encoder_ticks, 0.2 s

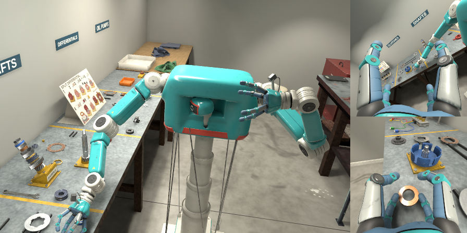R joints 33 44 -47 60 -14 -25 -138, 651 -469 56, 87 -20 -45, -47 -62 -63, 60, tips 0 -34 123, 33 0 123, 0 40 124, -40 0 124. L joints 54 41 -3 108 -66 71 -104, 418 116 565, 2 -99 -14, -99 -4 12, 126, tips 0 73 123, 73 0 123, 0 -73 123, -73 0 123. Torso joints 559. Base. Camera 1414 -5 957, -90 -10 -43, -14 99 6
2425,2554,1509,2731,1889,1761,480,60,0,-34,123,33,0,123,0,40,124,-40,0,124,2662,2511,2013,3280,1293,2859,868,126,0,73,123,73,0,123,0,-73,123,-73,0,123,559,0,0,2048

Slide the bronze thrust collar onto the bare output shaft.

2418,2635,1493,2850,1965,1692,461,45,0,-34,123,34,0,123,0,18,119,-17,0,118,2662,2510,2013,3280,1292,2859,868,126,0,73,123,73,0,123,0,-73,123,-73,0,123,559,0,0,2048
